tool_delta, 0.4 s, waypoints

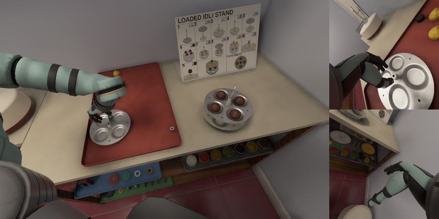R 455 436 -43, -9 100 -4, 38 7 92, 81, tips 13 -10 103, 18 89 104, 3 90 105. L -275 442 304, 0 100 0, 100 0 -2, 30, tips 13 -18 104, 20 -60 105, 5 -60 105. Base. Head 22 41. Camera 508, -6 79 61, 100 8 0

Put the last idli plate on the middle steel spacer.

R500500500 L501502500500500500499t500500500i500500500m500500500 B500500500
